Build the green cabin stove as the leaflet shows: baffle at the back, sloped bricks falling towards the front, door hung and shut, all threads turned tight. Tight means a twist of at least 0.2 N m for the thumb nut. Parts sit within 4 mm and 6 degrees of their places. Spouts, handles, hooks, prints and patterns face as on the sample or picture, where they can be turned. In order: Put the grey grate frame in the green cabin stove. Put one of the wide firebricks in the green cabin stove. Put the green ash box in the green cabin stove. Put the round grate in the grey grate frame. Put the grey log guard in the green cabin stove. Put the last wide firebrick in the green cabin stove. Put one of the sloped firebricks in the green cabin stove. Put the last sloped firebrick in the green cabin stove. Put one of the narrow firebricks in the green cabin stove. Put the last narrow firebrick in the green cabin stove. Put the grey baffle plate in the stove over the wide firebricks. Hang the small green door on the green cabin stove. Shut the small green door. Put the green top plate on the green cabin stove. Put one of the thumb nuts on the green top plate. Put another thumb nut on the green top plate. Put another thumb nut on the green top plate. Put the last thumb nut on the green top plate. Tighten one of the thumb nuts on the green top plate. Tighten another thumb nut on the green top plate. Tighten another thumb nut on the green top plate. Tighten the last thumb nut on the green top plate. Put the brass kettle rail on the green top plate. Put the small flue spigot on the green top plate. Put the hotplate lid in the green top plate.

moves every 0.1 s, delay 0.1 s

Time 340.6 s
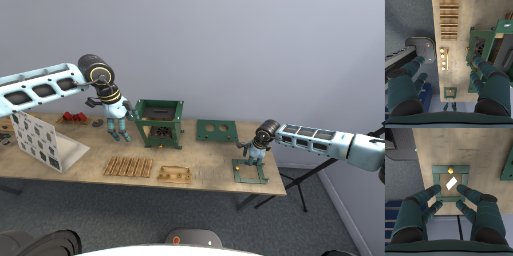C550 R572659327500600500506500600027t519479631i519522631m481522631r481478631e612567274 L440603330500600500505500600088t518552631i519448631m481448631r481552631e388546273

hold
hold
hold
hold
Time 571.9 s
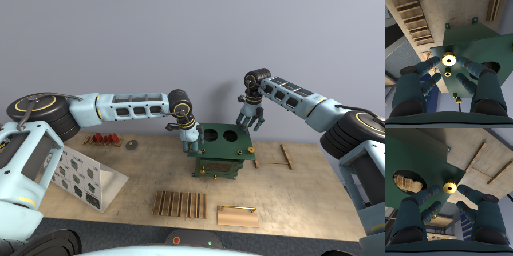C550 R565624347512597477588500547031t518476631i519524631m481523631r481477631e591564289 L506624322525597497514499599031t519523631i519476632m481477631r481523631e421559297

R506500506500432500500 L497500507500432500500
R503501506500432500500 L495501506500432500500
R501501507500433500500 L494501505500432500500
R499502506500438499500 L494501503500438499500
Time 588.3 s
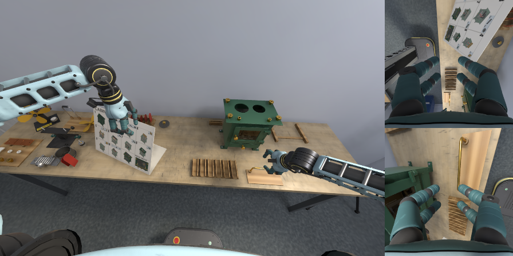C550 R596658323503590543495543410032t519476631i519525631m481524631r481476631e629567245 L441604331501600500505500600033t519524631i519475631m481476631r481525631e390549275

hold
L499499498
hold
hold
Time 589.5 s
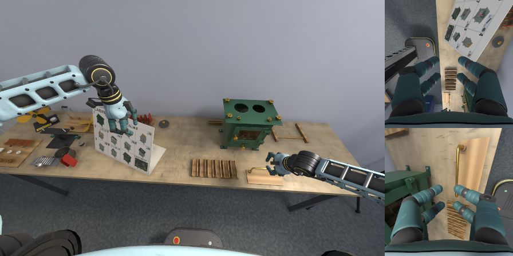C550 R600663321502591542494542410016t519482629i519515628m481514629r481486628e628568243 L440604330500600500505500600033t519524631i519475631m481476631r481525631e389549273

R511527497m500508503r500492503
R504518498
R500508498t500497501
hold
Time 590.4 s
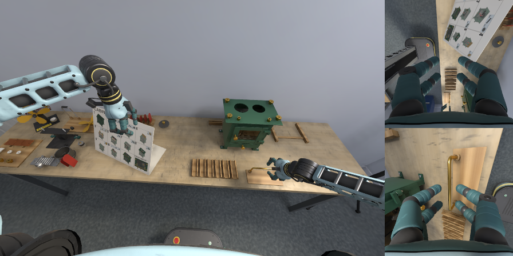C550 R605673320502591542494542410025t519479631i519521631m481520631r481479631e627571245 L440604330500600500505500600033t519524631i519475631m481476631r481525631e388549273

R503517506
R503521507
R502519507
R501516506
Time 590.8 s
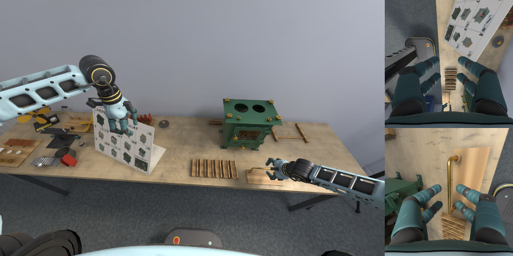C550 R606678322502591542495542409025t519479631i519521631m481520631r481479631e625574248 L440604330500600500505500600033t519524631i519475631m481476631r481525631e388549273

R500513505
R499508503
R499504501
R500501500
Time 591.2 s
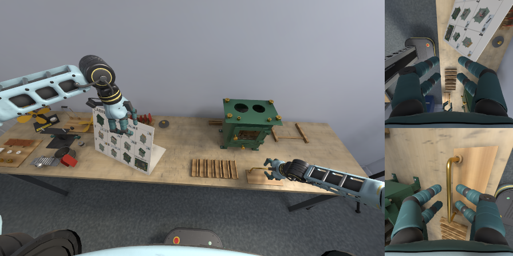C550 R606683324502591542495542409025t519479631i519521631m481520631r481479631e623577251 L440604330500600500505500600033t519524631i519475631m481476631r481525631e388549273

hold
hold
Rt500505500i500495500m500494500r500505500
hold
Rt500505500i500495500r500505500
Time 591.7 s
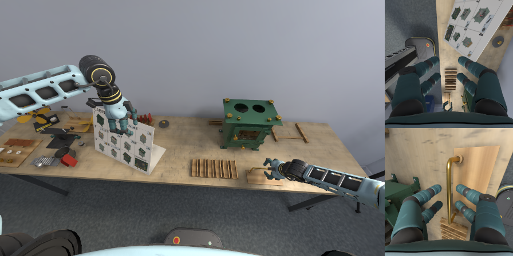C550 R606683324502591542495542410024t519480631i519520631m481520631r481480631e623578251 L440604330500600500505500600033t519524631i519475631m481476631r481525631e388549273

Rt500505500i500495500m500494500r500505500
Rt500505500i500495500m500494500r500505500
Rt500505500i500495500m500494500r500505500
Rt500505500i500495500m500494500r500505500
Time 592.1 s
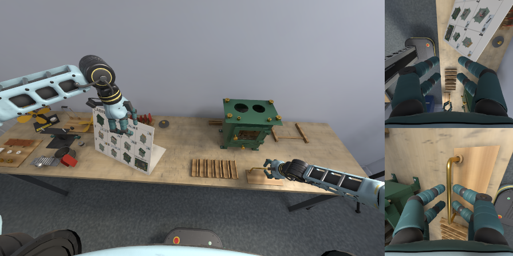C550 R606683324502591542495542410012t519486631i519515631m481513631r481485631e623578251 L440604330500600500505500600033t519524631i519475631m481476631r481525631e388549273

Rt500505500i500495500m500497500r500505500
Rt500500499i500497500m500499500r500501500
Rt500504498i500495498m500493497r500505498
Rt500507496i500490495m500488494r500510495
Ri500490495r500511495
R499498499
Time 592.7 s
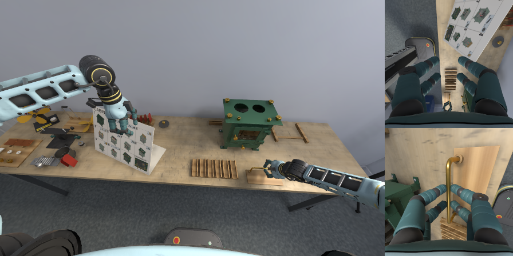C550 R606683324502591542495542410004t519490631i519510631m481509632r481489631e623578251 L440604330500600500505500600033t519524631i519475631m481476631r481525631e388549273

R499494499
R500489499t500506498
R500482499
R499474500
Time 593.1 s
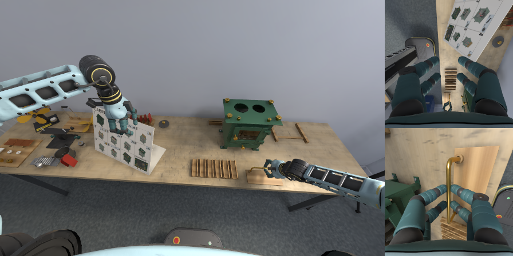C550 R606682324502591542495542409003t519490631i519510631m481509631r481490631e623577251 L440604330500600500505500600033t519524631i519475631m481476631r481525631e388549273

R497463502
R493453504e509477490
R488446509
R484442512
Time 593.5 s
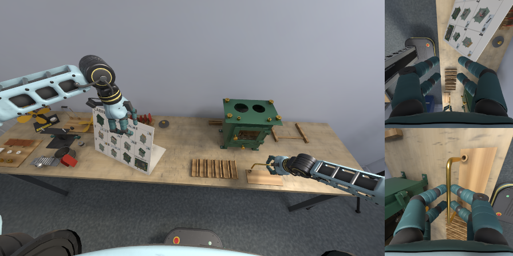C550 R605671325502591542495542410003t519490631i519510631m481509631r481490631e626571247 L440604330500600500505500600033t519524631i519475631m481476631r481525631e388549273

R480441515
R479440516
R478440516
R479439516
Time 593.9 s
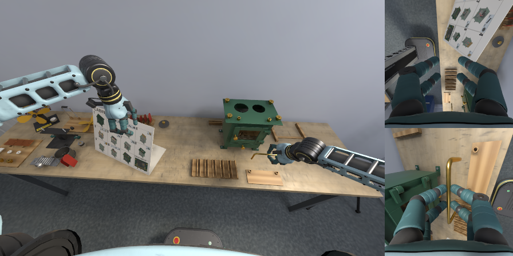C550 R599651330502591542495542410003t519490631i519510631m481509631r481490631e628565245 L440604330500600500505500600033t519524631i519475631m481476631r481525631e388549273

R479440517
R479440518
R479443522
R480446528e491491528
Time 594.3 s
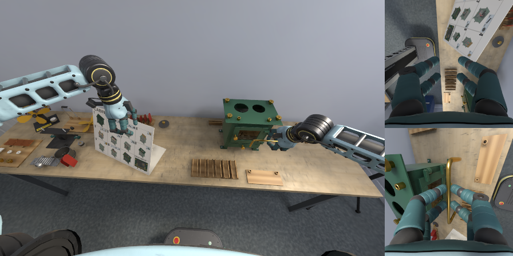C550 R593633335502591542495542410003t519490631i519510631m481509631r481490631e627562248 L440604330500600500505500600033t519524631i519475631m481476631r481525631e388549273

R481452537e486490537
R482459545
R484468551
R486477552
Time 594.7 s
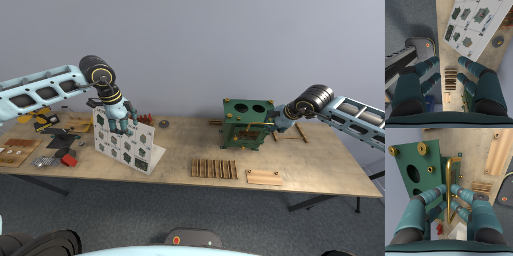C550 R586614348502591542495542409003t519490631i519510631m481509631r481490631e623559259 L440604330500600500505500600033t519524631i519475631m481476631r481525631e388549273

R490490543
R493501531
R496505516
R499504506
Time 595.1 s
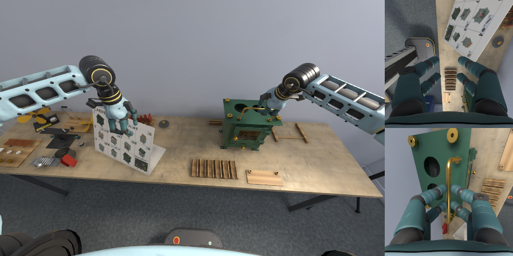C550 R582609363502591541495541409003t519490631i519510631m481509631r481490631e615559271 L440605330500600500505500600033t519524631i519475631m481476631r481525631e389549272

hold
hold
hold
hold
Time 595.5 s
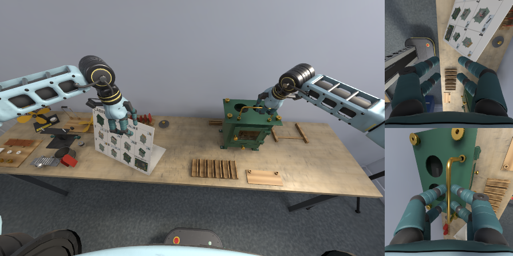C550 R581610366502591542495542409003t519490631i519510631m481509631r481490631e613559273 L440604330500600500505500600033t519524631i519475631m481476631r481525631e388549273

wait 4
R500500498
R500502498501499500500
R500504497
R500506496502498501500
